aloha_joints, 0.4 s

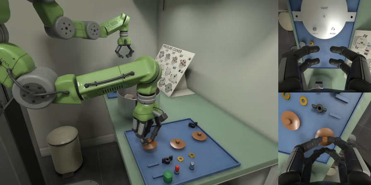R joints 4 -31 55 77 136 125 -69, 402 -217 61, 0 0 -100, -93 -37 0, 11, tips 18 -12 146, 18 14 146, -18 5 146, -18 -5 146. L joints 38 22 49 34 131 133 -88, 503 531 189, 0 0 -100, 100 -1 0, 24, tips 18 20 131, 18 -20 131, -18 -20 131, -18 20 131. Torso joints 809. Base. Camera 225 -689 465, 28 87 -41, 95 -31 -1
[0.668, 0.380, 0.860, 0.593, 2.287, 2.321, -1.531, 0.19, 0.018, 0.020, 0.131, 0.018, -0.020, 0.131, -0.018, -0.020, 0.131, -0.018, 0.020, 0.131, 0.061, -0.545, 0.955, 1.349, 2.372, 2.186, -1.203, 0.08, 0.018, -0.012, 0.146, 0.018, 0.014, 0.146, -0.018, 0.005, 0.146, -0.018, -0.005, 0.146, 0.809, 0.000, 0.000, 0.000]

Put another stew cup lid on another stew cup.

[0.668, 0.379, 0.859, 0.593, 2.287, 2.321, -1.531, 0.19, 0.018, 0.020, 0.131, 0.018, -0.021, 0.131, -0.018, -0.021, 0.131, -0.018, 0.020, 0.130, 0.059, -0.541, 0.959, 1.342, 2.367, 2.192, -1.205, 0.00, 0.018, 0.003, 0.139, 0.018, -0.005, 0.137, -0.018, -0.018, 0.134, -0.018, 0.017, 0.133, 0.809, 0.000, 0.000, 0.000]
